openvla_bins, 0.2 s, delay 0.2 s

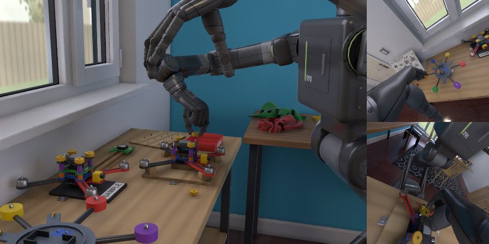R 39 30 1215, -1 97 23, 89 12 -44, 8, tips 15 31 124, 15 64 125, 7 43 63, -10 41 57, -22 41 52. L 12 -81 592, -1 97 23, 100 0 8, 96, tips 15 12 123, 21 -106 124, 4 -106 125, -13 -107 122, -28 -104 102. Camera 1194, 2 -97 -23

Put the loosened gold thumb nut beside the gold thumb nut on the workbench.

120 136 95 127 173 139 0 128 128 128 128 128 128 128 128 128 128 129 127 128 128 128 128 128 128 128 128 128 255 128 128 128 128 128 128 128 128 128 128 128 128 128 128 128
